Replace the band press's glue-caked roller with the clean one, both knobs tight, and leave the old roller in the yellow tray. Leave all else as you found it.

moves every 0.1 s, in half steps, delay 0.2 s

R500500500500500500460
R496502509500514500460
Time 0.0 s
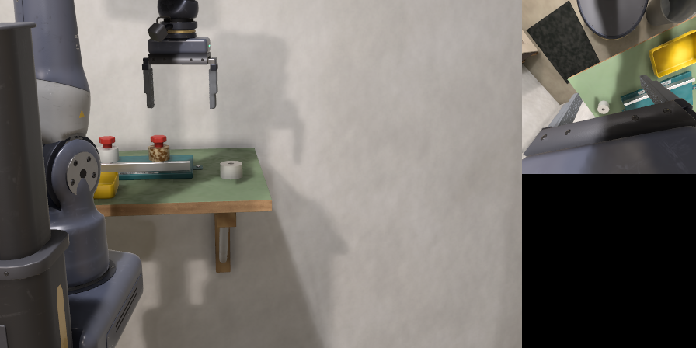C516 R463556563499600500400500506110e425474492

R492504523500534500460
R486510543500560500468
R479516562500586500500
R473518578502600501500
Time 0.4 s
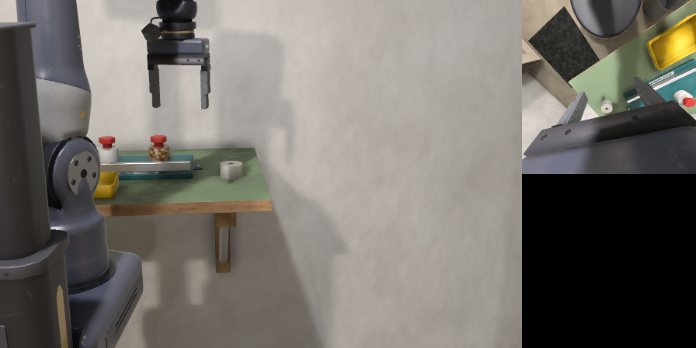C516 R461557569500600500405500531078e427474496

R469520589503602499500
R467522595503602499500
R466524597502604501500
R467526595502604501500
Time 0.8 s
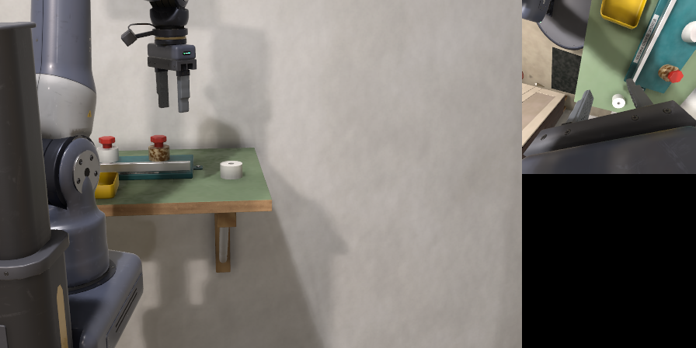C516 R454562590500600500462500592064e430477511

R467526595502604501500
R466526597502604501500
R468526594502604501500
R471524586502604501500
